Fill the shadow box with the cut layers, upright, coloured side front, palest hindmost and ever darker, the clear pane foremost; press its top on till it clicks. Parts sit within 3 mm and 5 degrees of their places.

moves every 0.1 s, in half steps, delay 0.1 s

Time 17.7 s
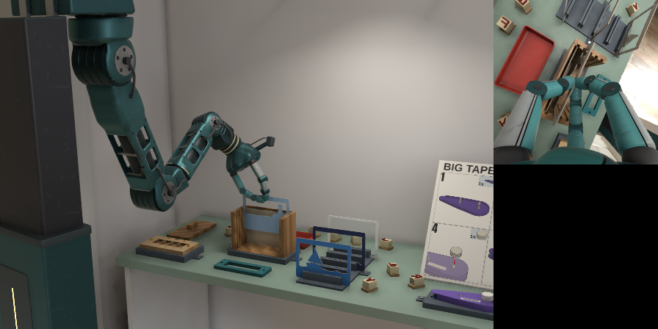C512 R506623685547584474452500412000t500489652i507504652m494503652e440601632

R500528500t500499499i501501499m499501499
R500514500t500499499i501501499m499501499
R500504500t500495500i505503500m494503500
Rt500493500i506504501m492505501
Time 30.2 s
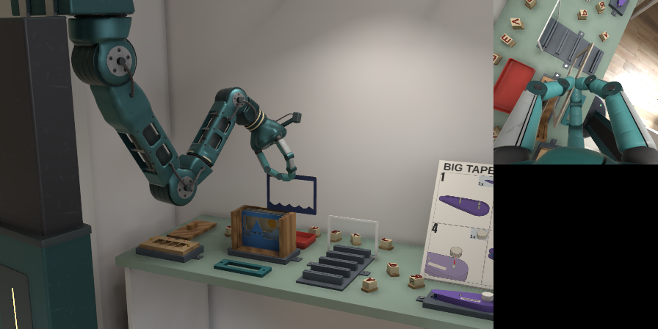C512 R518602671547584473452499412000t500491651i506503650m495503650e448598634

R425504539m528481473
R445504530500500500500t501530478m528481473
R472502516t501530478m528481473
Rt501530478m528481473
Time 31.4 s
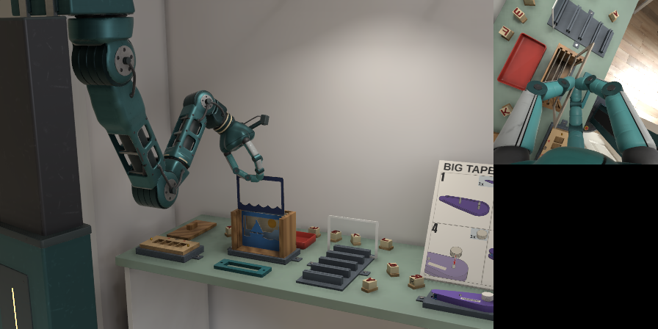C512 R503605679548583474451501413000t500491651i506503650m495503650e441600635

R499538502t501530478m527480474
R500552500t501530478m527480474
R500562500t501524484i475486479m522484482
R500562500t500509495i491495494m508494495
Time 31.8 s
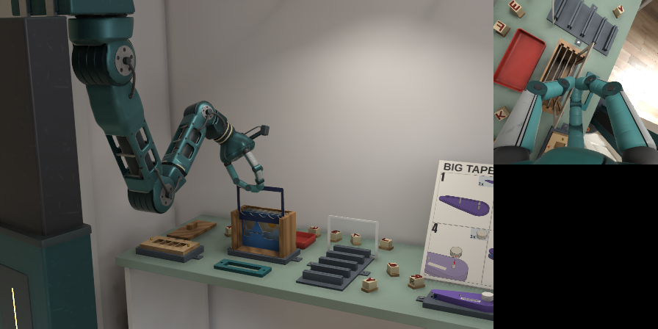C512 R503613679548583473451501413000t500491651i506503650m495503650e439602631

R500554500t500499500i501500500m499500500
R498542499t500499500
R500530500t500499500i501501500m499501500
R500516500t500499499i501501499m499501499
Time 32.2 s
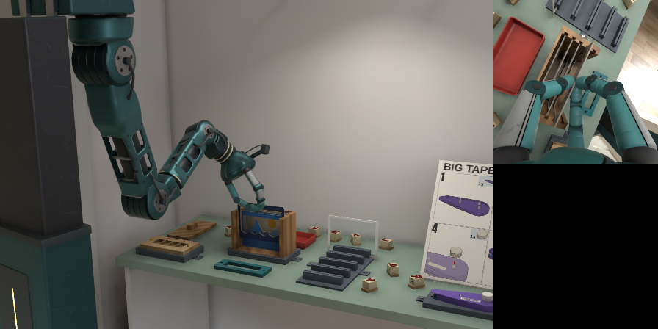C512 R503625679548583473451501413002t500488652i507504650m493504651e436604626

Rt500496499i504502500m494503500
Rt500494500i506503501m492505501
Ri506503502m492505502
Rt500498501i504503502m496502502
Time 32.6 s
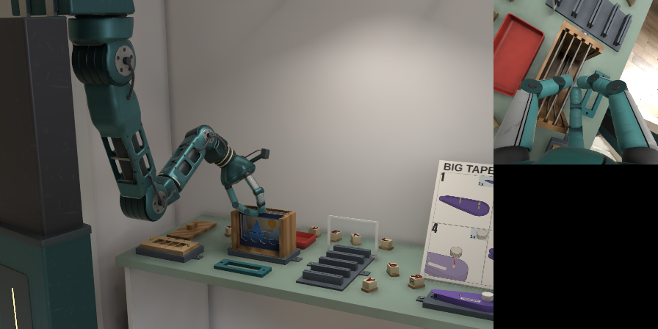C512 R503627679548583474451501413014t500483652i512507651m487507651e436604626

hold
R503496500i502501501
R511478499
R524462499
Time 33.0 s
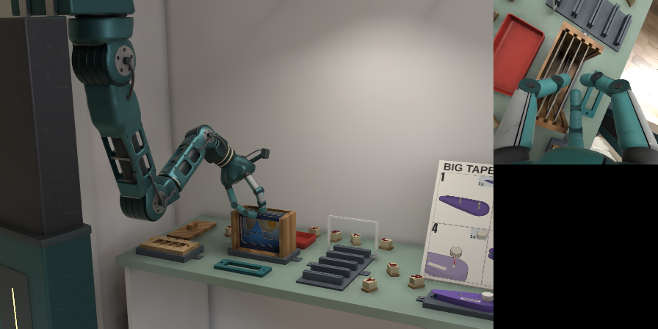C512 R503626679548583474451501413019t500482652i515509652m484509653e437604626

R551464497
R579476494497500500500
R593492493
R596502495497500500500
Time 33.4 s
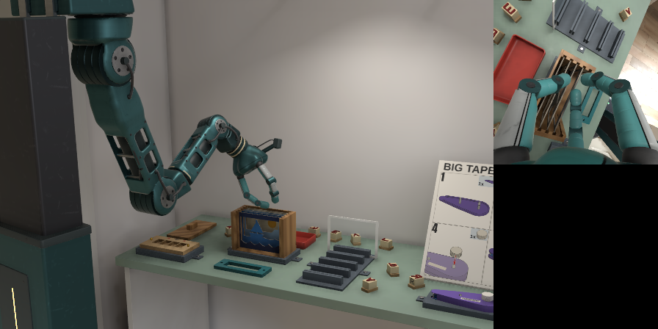C512 R516619678548583473451500413019t500482652i515509652m485509653e446600632

R595508494
R596510493
R596510493500498500500
R597508494497498500500
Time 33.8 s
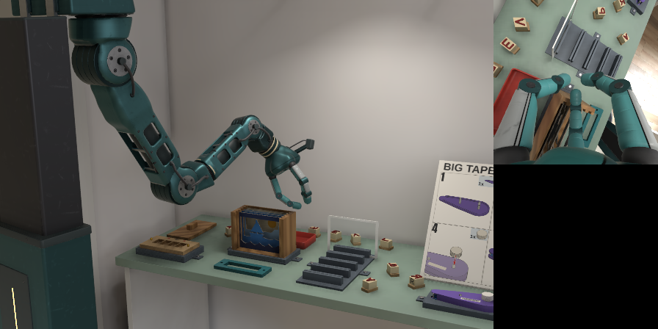C512 R535621677548583471451498413019t500482652i515509652m485509653e454596634

R596508495
R592510495
R576508495500500500500
R554504497
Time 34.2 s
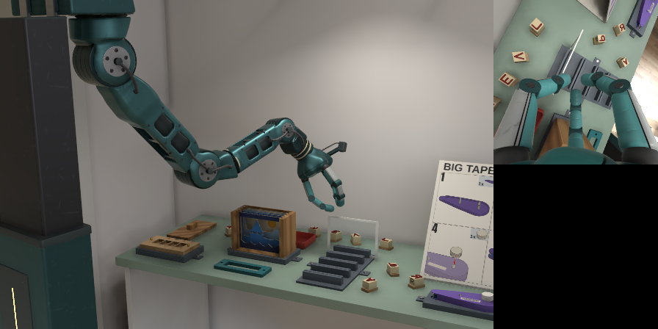C512 R558623675547583470451496413019t500482652i515509652m485509653e471584638

R527502499
R507502501
hold
hold
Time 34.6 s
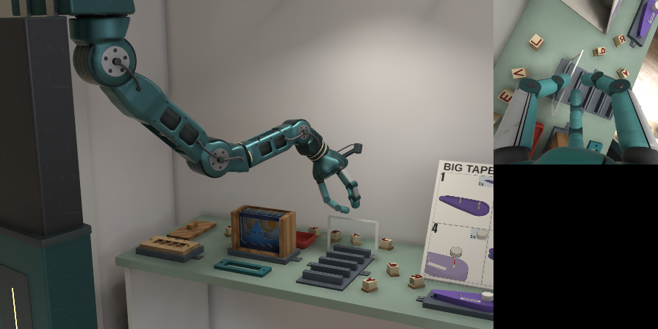C512 R563624675547583470451496413019t500482652i515509652m485509653e474582639

R500520500500498500500
R500538500t500503500i498499500m503498500
R500544500t500505500i496498500m505497500
R499540502t500505500
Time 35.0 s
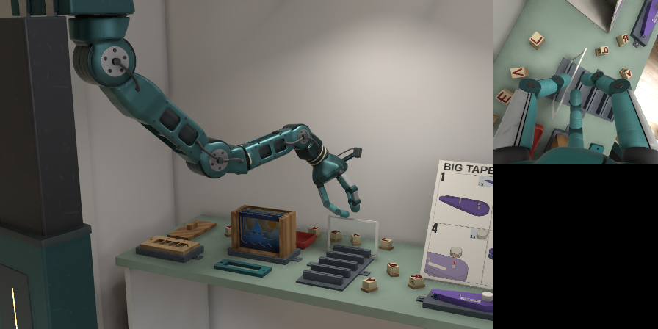C512 R563628675547583470451496413018t500483652i515509652m485509653e473582639

R497524500t500505500i496497500m505497500
Rt500505500i496497500m505497500
Rt500505500i496497500m505497500
Rt500500499i495497500m501500499
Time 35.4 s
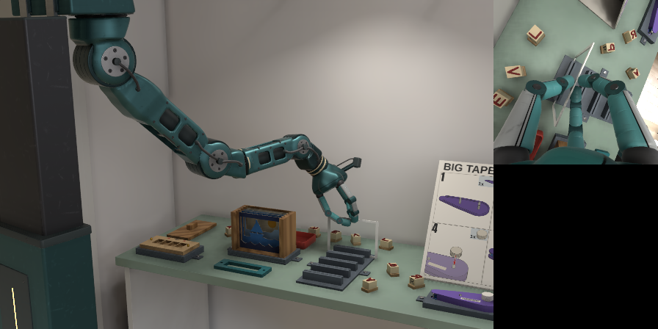C512 R563633675547583470451496413006t500489653i511506653m490506653e473582638

Rt500507497i492496496m509495495
Rt500519489i479488484m523487483
Rt500530480i469482471m533481470
Rt500532477i467481467m535480466
